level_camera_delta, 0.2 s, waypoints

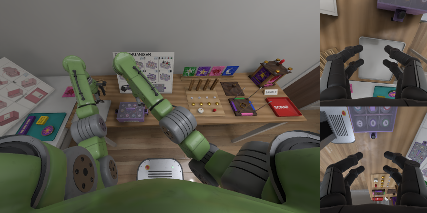R -79 515 361, 25 97 0, -1 0 100, 45, tips 18 -30 146, 18 30 147, -18 30 147, -18 -31 147. L -391 568 416, 0 100 1, 12 1 -99, 45, tips 19 30 147, 18 -31 146, -18 -31 147, -18 31 147. Base. Camera 687, 0 85 52, 100 0 0

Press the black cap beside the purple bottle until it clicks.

R500500500500500500499t500499501i500500500m500500500r500500500 L501500500500500500501t500501500i500500500m500500500r500500500 B500500500
